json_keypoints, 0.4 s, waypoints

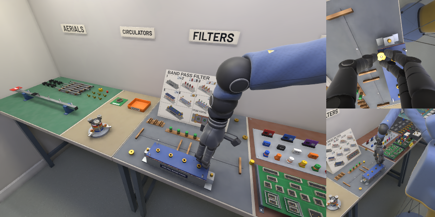R 536 -22 83, -4 2 -100, -91 41 5, 8, tips 0 -18 175, 15 17 177, -15 7 176. Camera 140 25 577, 78 27 -57, 32 -95 0
{"arm": {"points": [541.8, -24.1, 203.0, 549.1, -27.6, 82.5, 523.7, -16.2, 83.8], "thumb": [0.0, -18.3, 175.3], "index": [15.2, 17.4, 177.2], "middle": [-15.2, 6.7, 175.8]}}

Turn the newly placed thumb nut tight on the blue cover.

{"arm": {"points": [538.9, -28.8, 201.0, 541.7, -31.9, 80.7, 528.5, -16.9, 81.7], "thumb": [0.0, 4.8, 164.1], "index": [15.2, -3.5, 169.2], "middle": [-15.2, -5.2, 169.8]}}
